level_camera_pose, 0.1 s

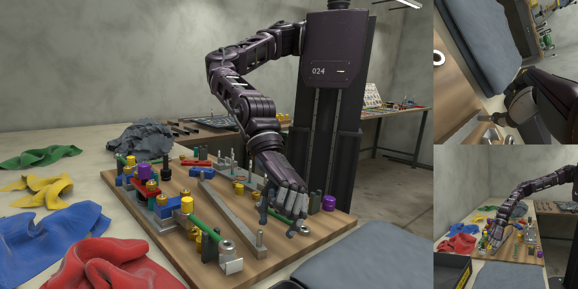R 104 233 394, -26 92 -28, 70 -3 -72, 24, tips 13 14 104, 12 65 105, 5 37 62, -8 34 55, -18 33 50. Base. Camera 319, 1 25 97, 100 -3 0
R526558349474592472570497428024t500500500i500500500m500500500r500500500l500500500 B500500500

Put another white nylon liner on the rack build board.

R513558350467591474562500421024t499500500i500500499
